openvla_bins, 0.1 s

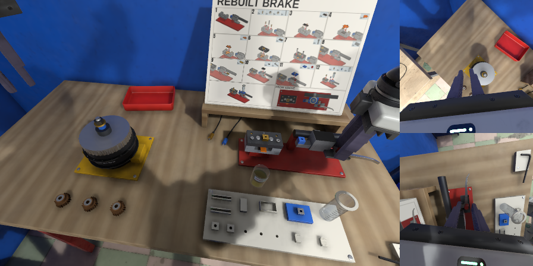R 367 43 486, 0 67 74, -40 68 -62, 32. L -342 -98 351, -18 51 84, 71 -53 47, 20. Base. Head 0 48. Camera 481, 0 -67 -74

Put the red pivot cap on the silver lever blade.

128 127 127 128 128 128 63 128 128 128 128 128 128 39 128 128 128 128 128
